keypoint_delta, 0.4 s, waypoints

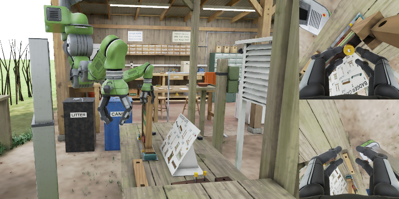R -120 227 838, 1 100 1, -99 1 16, 34, tips 19 -25 147, 18 25 147, -18 24 146, -18 -25 147. L -13 337 1722, 0 100 0, 64 0 77, 33, tips 18 25 147, 18 -24 147, -18 -24 147, -18 25 147. Base. Camera 1364, 0 18 98, 100 -1 0

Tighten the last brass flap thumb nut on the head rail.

R500500500505500499496500500i500500500m500500500r500501500 L499501498494499493507500510t500495500i500505500m500505500r500495500 B500500500
